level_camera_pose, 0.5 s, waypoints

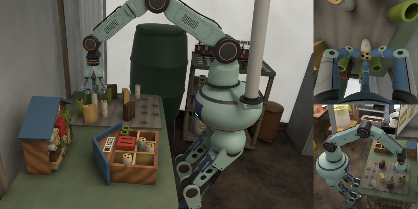R -280 495 1142, 0 100 0, -96 0 28, 23, tips 0 -20 132, 18 10 132, -16 9 133. Base. Camera 581, 3 43 90, 100 -7 0
R430624536500600500404500528023t500500500i500500500m500500500 B500500500

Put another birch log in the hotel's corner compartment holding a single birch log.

R430604533500600500404500528008t500503499i495497497m505498497
